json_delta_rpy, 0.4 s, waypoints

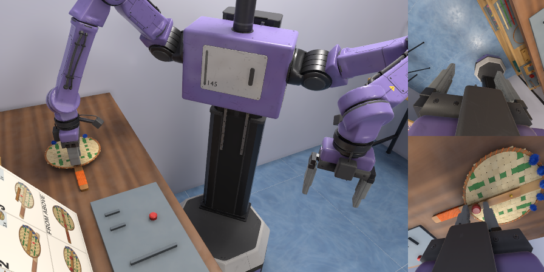R 400 -418 34, 0 0 -100, -83 -56 0, 33. L 478 317 225, 0 0 -100, 0 -100 0, 94. Base. Camera 1048 184 712, -79 -22 -58, -31 95 6

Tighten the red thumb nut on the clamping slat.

{"right": {"position": {"x": -0.1, "y": -0.6, "z": -0.1}, "rotation": {"roll": 0.0, "pitch": -0.1, "yaw": 58.3}}, "left": {"position": {"x": -0.1, "y": -0.2, "z": 0.1}}}
